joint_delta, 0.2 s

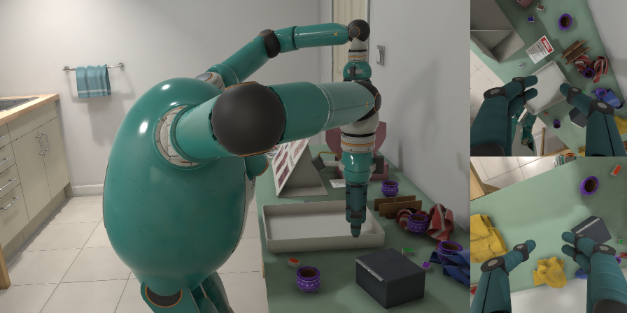R joints 99 97 -80 130 105 -83 -22, 339 -308 273, 0 0 -100, 26 97 0, 41, tips 0 -29 145, 12 28 147, -12 28 147. L joints 115 76 -91 85 -69 93 -5, 505 324 362, 0 0 -100, 80 -61 0, 34, tips 0 26 146, 12 -25 146, -12 -25 147. Torso joints 471. Base. Camera 134 -1068 660, -2 95 -30, 100 0 -7

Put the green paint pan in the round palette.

R500500500500500500499501t500500500i500500500m500501500 L492488501524500480547504t500502500i500497500m500498500 B500500500
